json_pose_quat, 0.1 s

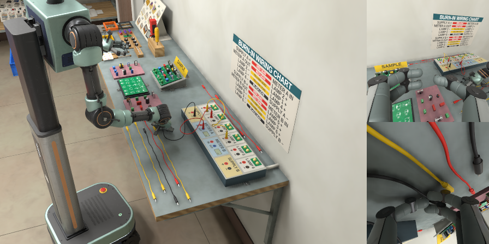R 427 -175 6, 29 51 -81, -57 77 28, 0, tips 0 -7 127, 12 7 128, -12 0 126. L 423 148 323, 77 -54 -33, -57 -82 0, 18, tips 0 18 130, 12 -17 130, -12 -17 130. Base. Camera -382 -1540 1197, 46 67 -59, 82 -57 0
{"right": {"position": [0.427, -0.175, 0.006], "rotation": [0.222, -0.261, 0.915, 0.214], "gripper": 0.000, "thumb": [0.000, -0.007, 0.127], "index": [0.012, 0.007, 0.128], "middle": [-0.012, 0.000, 0.126]}, "left": {"position": [0.423, 0.148, 0.323], "rotation": [0.175, 0.777, -0.245, 0.552], "gripper": 0.018, "thumb": [0.000, 0.018, 0.130], "index": [0.012, -0.017, 0.130], "middle": [-0.012, -0.017, 0.130]}, "base": [0.000, 0.000, 0.000]}

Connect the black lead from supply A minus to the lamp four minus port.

{"right": {"position": [0.427, -0.176, 0.024], "rotation": [0.222, -0.261, 0.914, 0.215], "gripper": 0.001, "thumb": [0.000, 0.004, 0.120], "index": [0.012, -0.004, 0.123], "middle": [-0.012, -0.005, 0.123]}, "left": {"gripper": 0.019, "thumb": [0.000, 0.019, 0.129], "index": [0.012, -0.017, 0.131], "middle": [-0.012, -0.017, 0.131]}}
